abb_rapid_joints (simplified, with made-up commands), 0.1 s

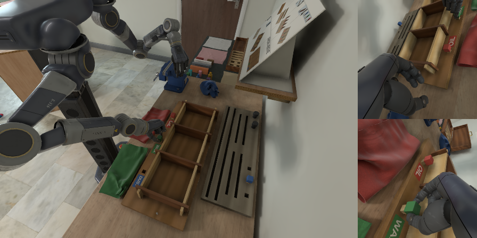R joints 96 80 -138 122 45 -13 -27, 328 -235 52, 37 -13 -92, 38 92 3, 8, tips 17 31 124, 17 62 125, 6 45 62, -10 43 56, -22 42 50. L joints 46 40 -56 108 66 -92 -31, 425 103 183, 2 -5 -100, -35 94 -5, 22, tips 16 -28 125, 24 -65 125, 7 -65 125, -10 -40 66, -21 -39 59. Torso joints 693. Base. Camera 390 -731 720, 4 68 -74, 100 -4 1
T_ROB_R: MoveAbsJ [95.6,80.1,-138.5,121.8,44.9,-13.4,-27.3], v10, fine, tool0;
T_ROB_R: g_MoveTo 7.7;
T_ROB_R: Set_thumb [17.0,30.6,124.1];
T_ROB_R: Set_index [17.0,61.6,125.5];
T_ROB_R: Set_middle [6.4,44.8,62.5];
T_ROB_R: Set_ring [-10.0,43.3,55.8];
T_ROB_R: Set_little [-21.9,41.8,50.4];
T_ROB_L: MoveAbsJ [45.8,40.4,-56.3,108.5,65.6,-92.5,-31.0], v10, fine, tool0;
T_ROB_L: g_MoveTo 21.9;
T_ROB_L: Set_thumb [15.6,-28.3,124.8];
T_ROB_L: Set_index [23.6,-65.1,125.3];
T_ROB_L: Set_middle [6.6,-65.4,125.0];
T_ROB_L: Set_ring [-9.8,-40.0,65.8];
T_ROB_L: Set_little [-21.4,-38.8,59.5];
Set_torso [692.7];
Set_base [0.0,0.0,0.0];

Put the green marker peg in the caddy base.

T_ROB_R: MoveAbsJ [95.7,79.6,-138.9,121.3,44.6,-13.3,-27.5], v30, fine, tool0;
T_ROB_R: g_MoveTo 0.0;
T_ROB_R: Set_thumb [18.8,49.6,118.1];
T_ROB_R: Set_index [18.6,42.9,118.5];
T_ROB_R: Set_middle [6.4,44.8,62.4];
T_ROB_R: Set_ring [-10.1,43.5,55.7];
T_ROB_R: Set_little [-21.5,41.9,50.3];
T_ROB_L: g_MoveTo 22.0;
T_ROB_L: Set_thumb [15.5,-28.2,124.8];
T_ROB_L: Set_index [23.5,-65.0,125.3];
T_ROB_L: Set_middle [7.0,-65.3,124.9];
T_ROB_L: Set_little [-21.2,-38.8,59.5];
